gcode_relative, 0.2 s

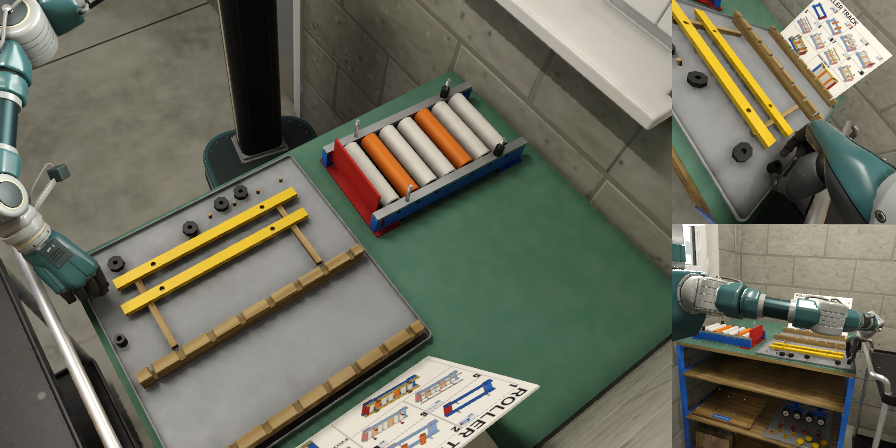R 562 -520 39, 0 0 -100, 83 55 0, 15, tips 15 26 124, 15 68 126, 7 43 74, -10 40 66, -22 39 59. Base. Camera 1122 -354 1013, -45 25 -86, 40 91 5

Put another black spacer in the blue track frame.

G91 G1 X0.5 Y0.2 Z-9.4 A0.1 B0.2 C0.0 S8.8
M100 (thumb) -0.3 4.6 0.0
M100 (index) 0.1 -4.9 0.0
